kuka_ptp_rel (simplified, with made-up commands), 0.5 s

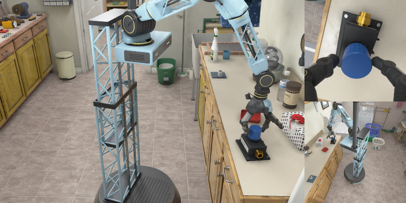R joints 27 59 19 100 143 -28 161, 707 -145 123, 0 0 -100, 82 58 0, 63, tips 0 -44 176, 30 124 157, 0 43 178, -30 124 157. Torso joints 839. Base. Camera 677 -1508 962, -30 83 -47, 94 33 -2

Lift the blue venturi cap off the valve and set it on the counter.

PTP_REL {A1 0.14, A2 0.04, A3 0.23, A4 -0.09, A5 -0.06, A6 -0.20, A7 0.09}
GRIP(56.0)
SET_thumb({thumb_x 0.0, thumb_y 4.4, thumb_z 0.0})
SET_middle({middle_x 0.0, middle_y -5.0, middle_z 0.0})
